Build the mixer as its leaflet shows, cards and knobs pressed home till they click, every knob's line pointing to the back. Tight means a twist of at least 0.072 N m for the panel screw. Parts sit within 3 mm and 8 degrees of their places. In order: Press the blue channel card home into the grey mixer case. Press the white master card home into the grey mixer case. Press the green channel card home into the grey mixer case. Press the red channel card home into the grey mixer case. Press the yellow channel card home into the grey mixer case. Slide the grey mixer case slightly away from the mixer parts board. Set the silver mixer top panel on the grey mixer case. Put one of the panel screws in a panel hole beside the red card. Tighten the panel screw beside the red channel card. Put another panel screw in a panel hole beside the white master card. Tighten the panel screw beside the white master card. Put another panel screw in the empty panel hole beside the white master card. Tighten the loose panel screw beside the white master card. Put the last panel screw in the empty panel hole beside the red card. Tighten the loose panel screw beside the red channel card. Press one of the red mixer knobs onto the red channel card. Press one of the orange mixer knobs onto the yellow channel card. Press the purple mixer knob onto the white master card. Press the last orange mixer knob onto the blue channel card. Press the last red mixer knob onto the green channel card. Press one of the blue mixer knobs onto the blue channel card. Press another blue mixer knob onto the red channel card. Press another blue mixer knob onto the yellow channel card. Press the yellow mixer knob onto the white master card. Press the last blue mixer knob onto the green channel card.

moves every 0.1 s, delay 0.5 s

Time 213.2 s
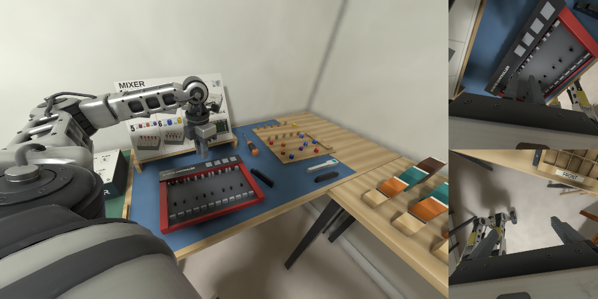C538 R616558207500600500577500436110e596523140 L478586346500600500569500427021e411540320 E540537

B502500498
B510500490
B523499477
L502501501 B536499464
R502501500 B547498452
B555497443
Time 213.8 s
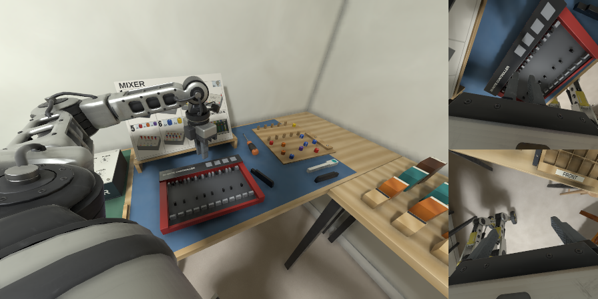C538 R616558207500600500577500436110e596523140 L478586346500600500569500427021e412540321 E540537

L501500500 B561497437
B564496434
L501500501 B564496434
B561496437
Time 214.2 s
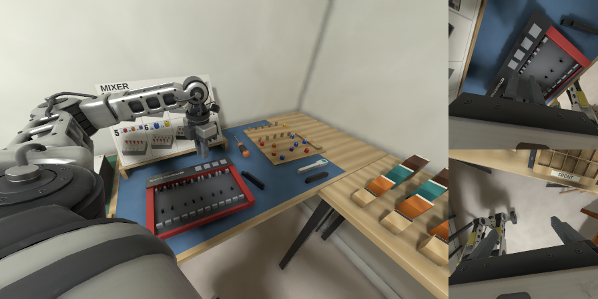C538 R616558207500600500577500436110e596523140 L478586346500600500568500427021e412540321 E540537

B555497443
R499500499 B546498451
R499500499 L499499499 B536499462
B524499474
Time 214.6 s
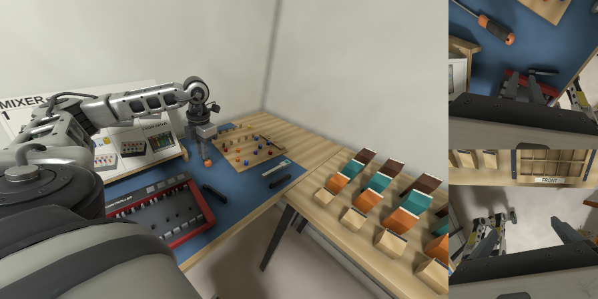C538 R616558206500600500577500436110e596523140 L478586346500600500569500427021e417540325 E540537

B511499488
R499500500 L498500499
R499499500
hold
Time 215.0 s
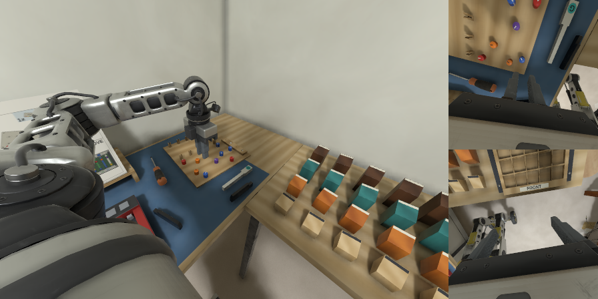C538 R616558206500600500577500436110e595523140 L478586346500600500569500427021e411540320 E540537

hold
hold
hold
L503500513
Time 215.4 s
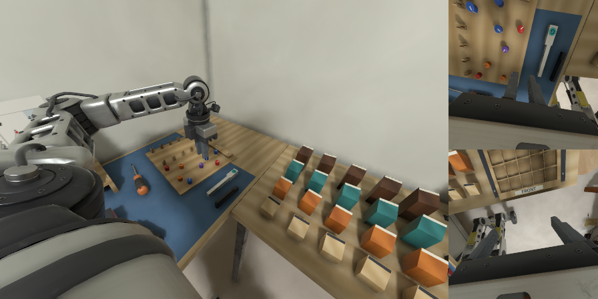C538 R616559207500600500577500436110e596523140 L478586346500600500569500427021e411540320 E540537

L506500529
L510500547
L513500560
L514500565
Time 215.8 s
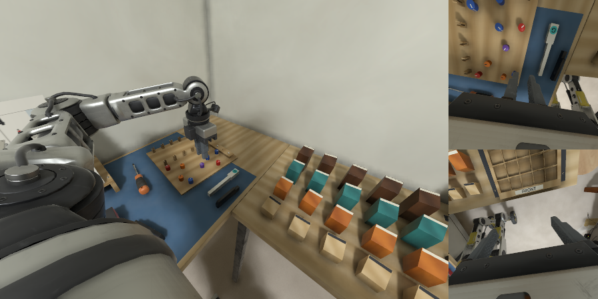C538 R616558207500600500577500436110e596523140 L478586346500600500569500427021e411540320 E540537

L513500564501499500500
L511501557
L510502550
L509507542
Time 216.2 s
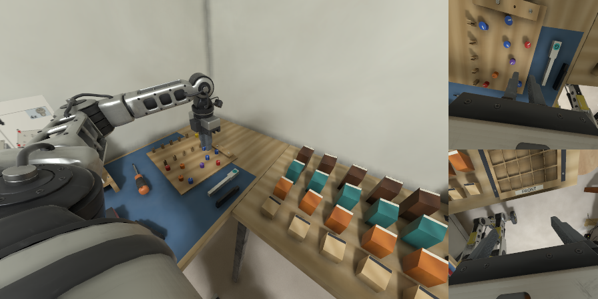C538 R616558207500600500577500436110e596523140 L481586361500600499569500427021e417542324 E540537

L506518528
L503528515
L501534506
L500534502
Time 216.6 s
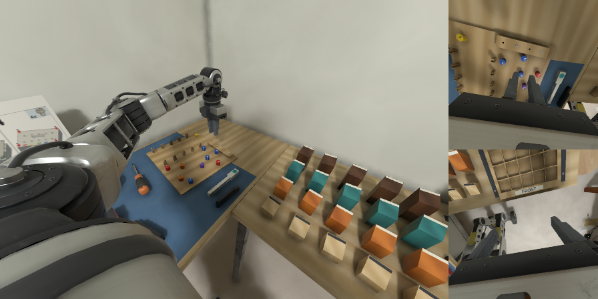C538 R616558207500600500577500436110e596523140 L486587386500600499569499428021e437544332 E540537

L500530500
L500522500
L500512500
hold
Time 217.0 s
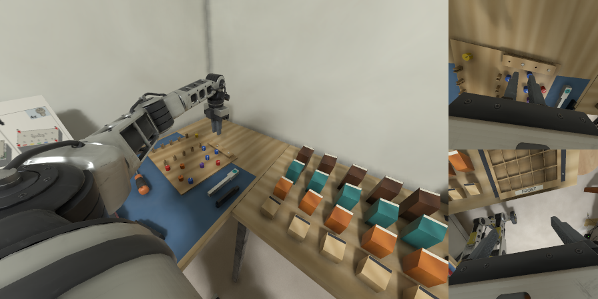C538 R616558207500600500577500436110e596523140 L488595396500600499569500428021e451544335 E540537

hold
hold
hold
L500507501
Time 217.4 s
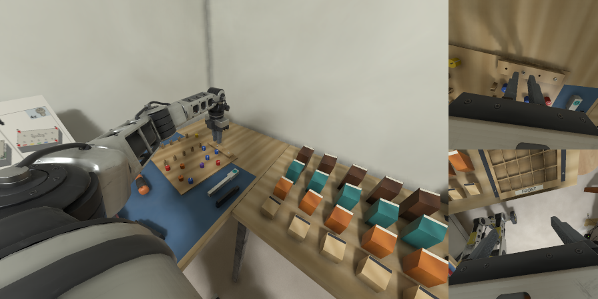C538 R616558207500600500577500436110e596523140 L488607396500600500569500428021e452550334 E540537

L500513500
L500515500
L500511500
L500506500
L501502500
L500501500500500500480
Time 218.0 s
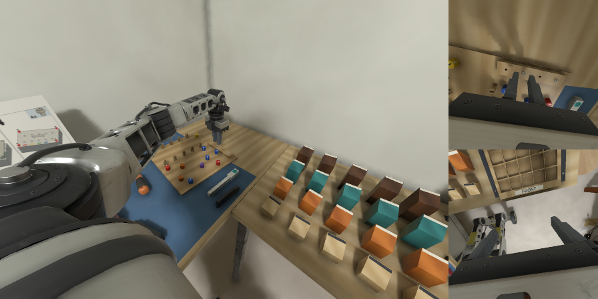C538 R616558207500600500577500436110e596523140 L488609397500600500569500428021e453551334 E540537

hold
hold
hold
hold
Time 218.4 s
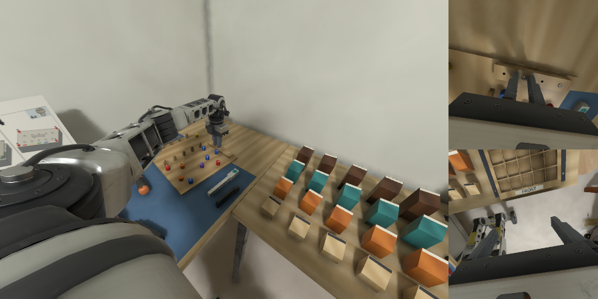C538 R616558207500600500577500436110e596523140 L488612397500600500569500428021e453552334 E540537

hold
hold
hold
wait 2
L500491500500497500500
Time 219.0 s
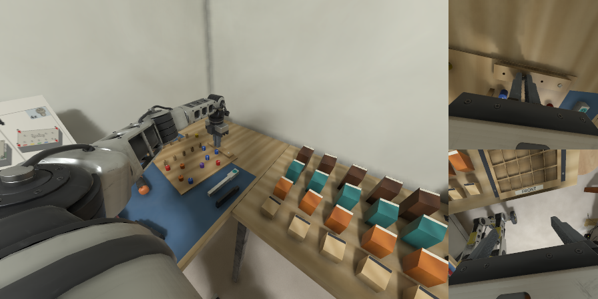C538 R616558207500600500577500436110e596523140 L488612397500600500569500428008e453552334 E540537

L500479500500492500500
L501463500500479500500
L500453499500466500500
L496448495500456500500
L492452487500452500500
L485469474499455500500
L478486463499461500500
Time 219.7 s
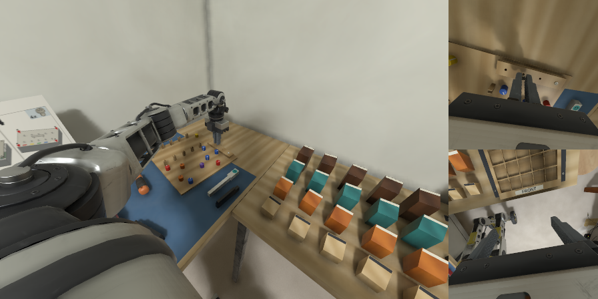C538 R616558207500600500577500436110e596523140 L488607396500600500575500434008e452550334 E540537

L472496454499462500500
L469499447499461500500
L468501443499460500500
L467501442499459500500
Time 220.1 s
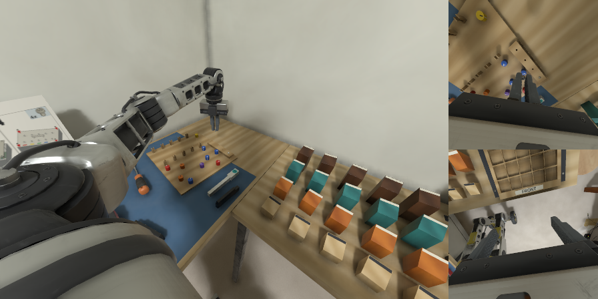C538 R616558207500600500577500436110e596523140 L485585391500600501600500500008e442543334 E540537

L467501442499459499500
L467501442499459499500
L467501442498459499500
L467501442498459500500e464470449
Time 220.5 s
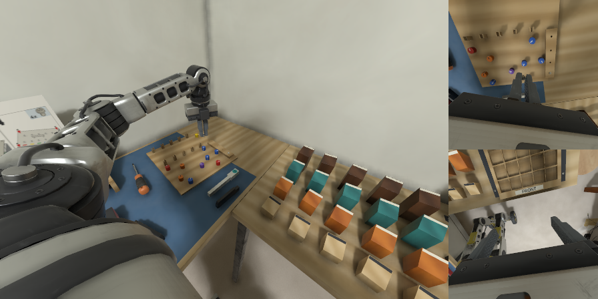C538 R616558207500600500577500436110e596523140 L474584373500600501588500547008e424544328 E540537

L468501444499460500500e469474445
L470501447499462499500
L475501456499468499500
L483501468499477500500
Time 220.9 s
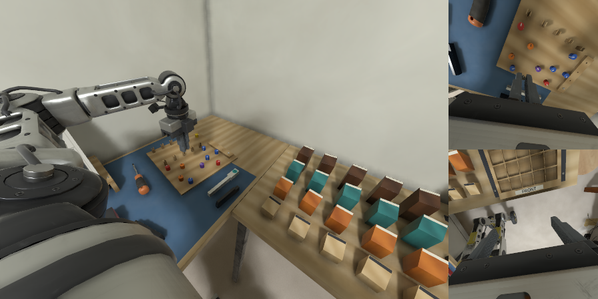C538 R616558207500600500577500436110e596523140 L460584348500600502546499589008e402535312 E540537

L490500482499486500500
L496500493
hold
hold
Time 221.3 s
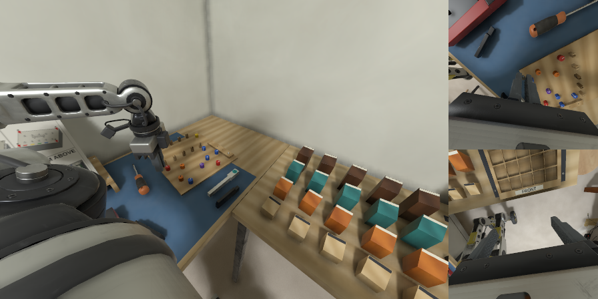C538 R616559207500600500577500436110e596523140 L447584325500600501491499600008e388523288 E540537

B499500501
B493500508
B482500522
L498500499 B469499538
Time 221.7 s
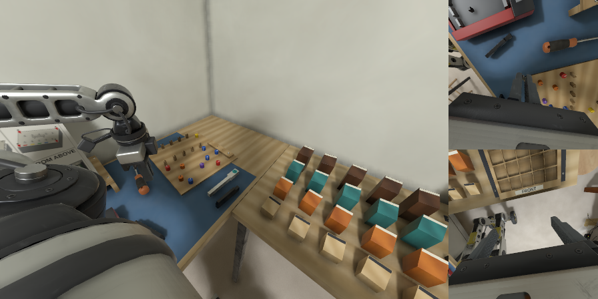C538 R616559207500600500577500436110e596523140 L443584319500600500474500597008e386519277 E540537

R498499499 B457498552
R499500500 B449497562
B443496569
L499500499 B441496571
R500499500 B442496570
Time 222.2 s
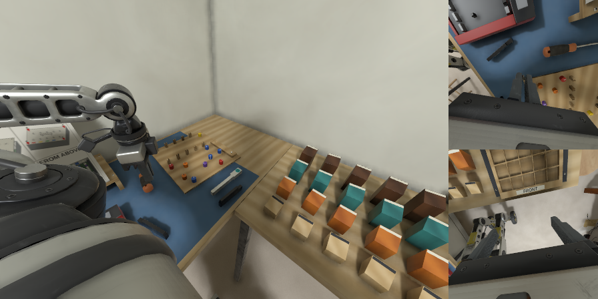C538 R616559207500600500577500436110e596523140 L443584319500600500474500597008e383519273 E540537

B447497566
B454497558
R501501500 L502500501 B464498546
B475499531
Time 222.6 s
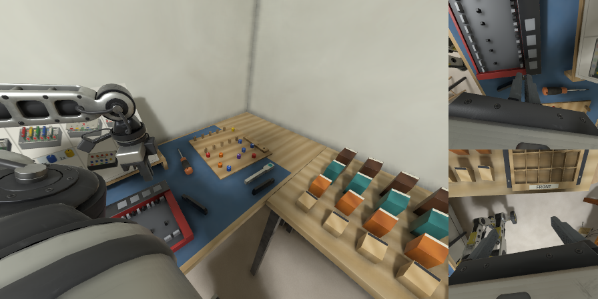C538 R616559207500600500577500436110e596524141 L443584319500600500474500597008e382519271 E540537

B488500515
R501501500 L502500501
L502500501
hold
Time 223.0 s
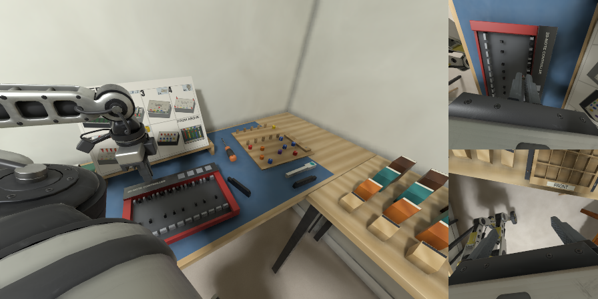C538 R616558207500600500577500436110e597524141 L443584319500600500474500597008e384519274 E540537

hold
hold
hold
L488500500500491500500
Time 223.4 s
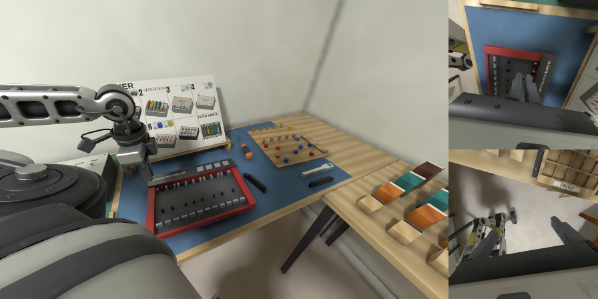C538 R616559207500600500577500436110e596523140 L444584319500600500474500597008e386519277 E540537

L473500499500480500500
L459500499500469500500
L452500499500463500500
L458500499500466500500e507476469
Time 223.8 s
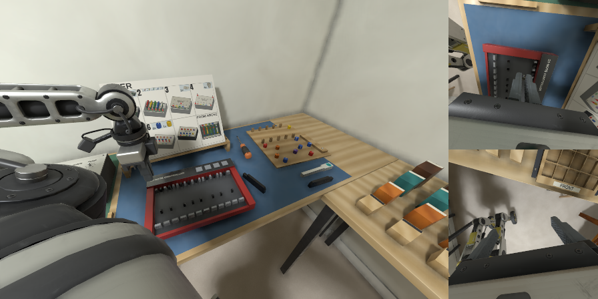C538 R616559207500600500577500436110e596523140 L443584319500600500474500597008e386519277 E540537

L469500500500474500500e519453485
L475500501500479501500e528443498
L475499503500480501500e528452504
L468499517500482500500e514477512
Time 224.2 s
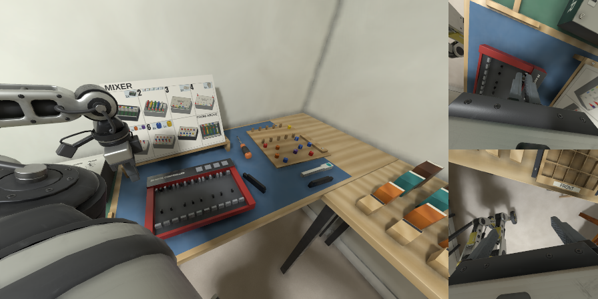C538 R616559207500600500577500436110e596523140 L431584319500600500444500583008e385515267 E540537

L460500533500485500500e504494523
L457501544500489500500e496509531
L457500549501493500500
L457500550501495500500
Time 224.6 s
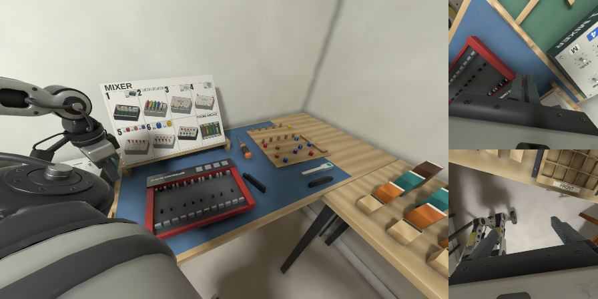C538 R616559207500600500577500436110e596523140 L417584318500600500417500555008e392499259 E540537

L457501550500495501500
L461502547500495501500
L466504540500496501500e499528535
L478510526500497501500e499525524
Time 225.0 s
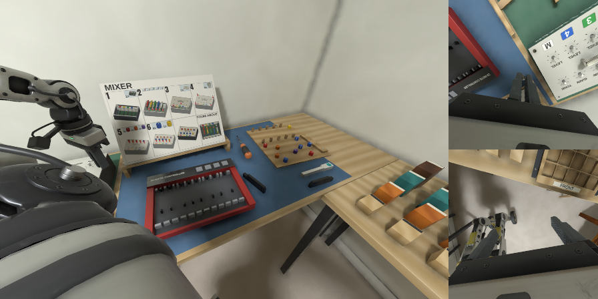C538 R616559207500600500577500436110e596523140 L398584336501600500407501536008e394496271 E540537

L490516513
L497513504
hold
hold
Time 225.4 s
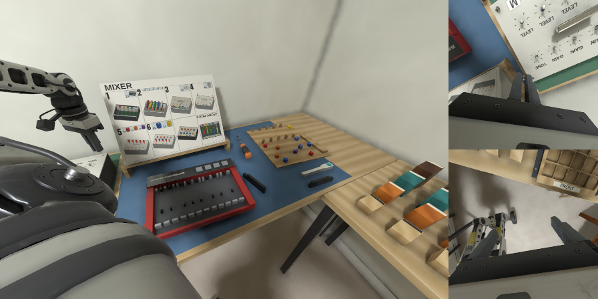C538 R616559207500600500577500436110e596523140 L383585353500600500404500529008e393504284 E540537

hold
hold
hold
L501500500
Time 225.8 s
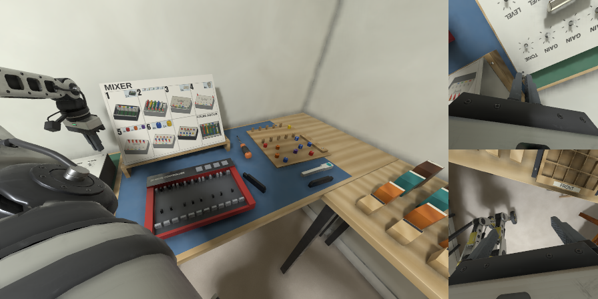C538 R616558207500600500577500436110e596523140 L378589358500600500404500527008e393512292 E540537

hold
L501500501
hold
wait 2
L499508500
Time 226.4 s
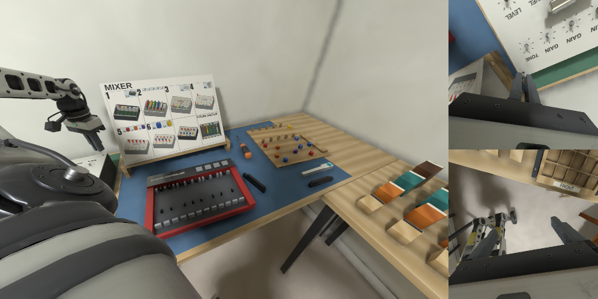C538 R616559207500600500577500436110e596523140 L378589358500600500404500528008e393512292 E540537

L499515500
L500515500
L500510500500504500500
L500505500501522500500
L500502500500542500500
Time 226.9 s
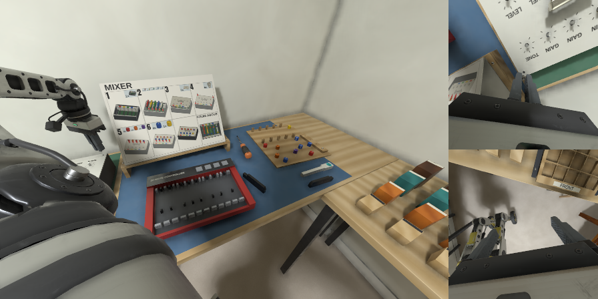C538 R616559207500600500577500436110e596523140 L378590359500600500404500528008e393512292 E540537

L500501500500552500500
L500501500500554500500
L500501500500554500500e495509497
L500502500499554500500
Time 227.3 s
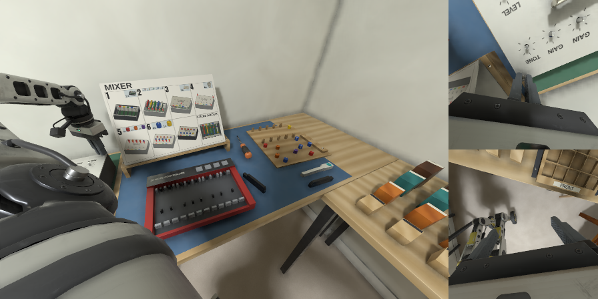C538 R616559207500600500577500436110e596523140 L378595359500600500406500533008e393514293 E540537

L500502500500555500500
L500502500500555500500
L500501500500554500500
L500501500500554500500
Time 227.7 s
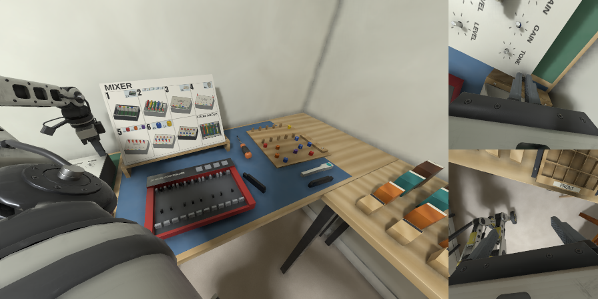C538 R616559207500600500577500436110e596523140 L378595359500600500454500589008e391516292 E540537

L500501500500554500500e497507498
L500501500500555500500
L500501500500555500500
L500501500500554500500
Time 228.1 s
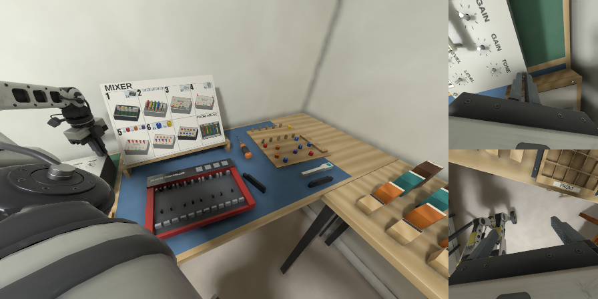C538 R616559207500600500577500436110e596523140 L378595359500600500522500598008e390518291 E540537

L500501500500554500500
L500501500500551500500e498506498
L500501500500532500500
L500501500500512500500
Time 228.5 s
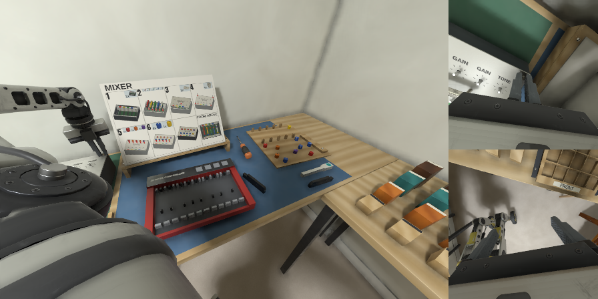C538 R616559207500600500577500436110e596523140 L378595359500600500590500543008e389521290 E540537

hold
hold
L500501500500477500510
L500501500500454500509
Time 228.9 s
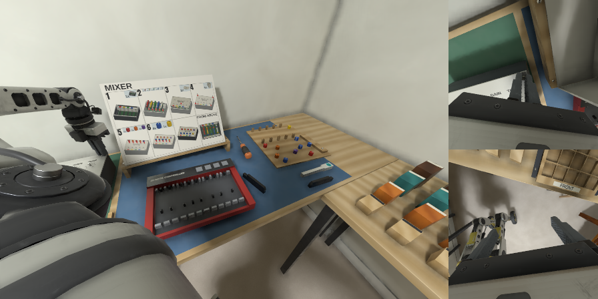C538 R616559207500600500577500436110e596523140 L378595359500600500597500477008e389522290 E540537

L500501500500443500500
L499500500500443500500e501497501
L500500500500444500500
L500500500500444500500
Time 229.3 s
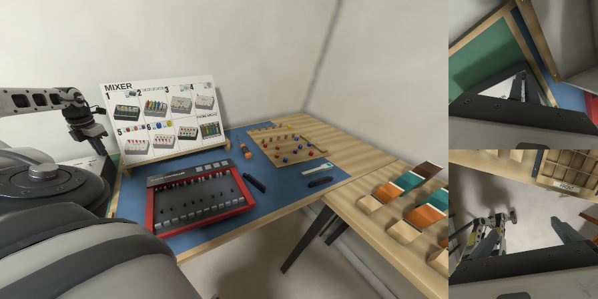C538 R616559207500600500577500436110e596523140 L378595359500600500595500470008e389522290 E540537

L500500500500444500500
L500500500500444500500e501498502
L500500500500444500500
L500501500500443500500
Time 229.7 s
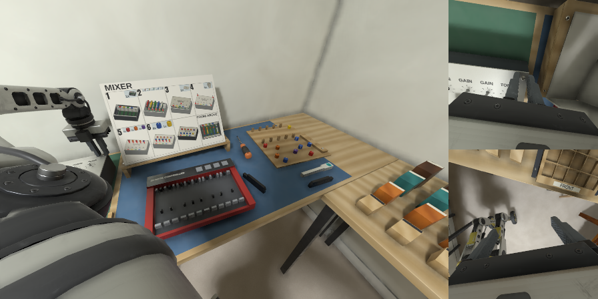C538 R616559207500600500577500436110e596523140 L378596359500600500592500539017e389521290 E540537

L500501500500443500500
L500500500500444500500
L500500500500444500500e502496502
L500500500500444500500
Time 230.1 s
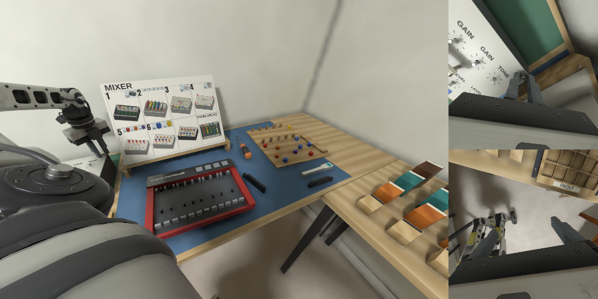C538 R616559207500600500577500436110e596523140 L378596359500600500524500597017e390519291 E540537

L500500500500444500500
L499500500500451500483
L500500500500489500500
L500500500500531500500e497505497
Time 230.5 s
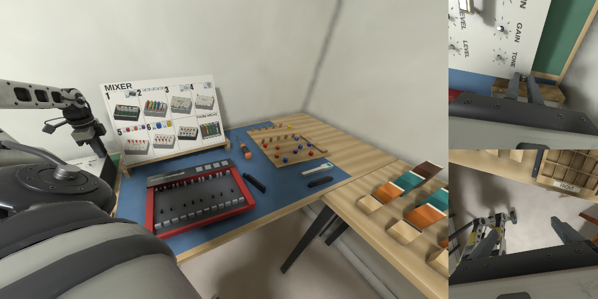C538 R616559207500600500577500436110e596523140 L378596359500600500445500583017e392516292 E540537

L500500500500552500500
L500500500500556500500
L500500500500556500500
L500500500500556500500e496508497
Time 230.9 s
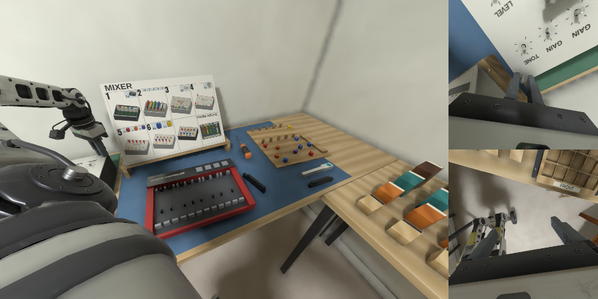C538 R616559207500600500577500436110e596523140 L378596359500600500404500530009e393514293 E540537

L500500500500556500500
L500500500500556500500
L500500500500556500500
L500500500500555500500
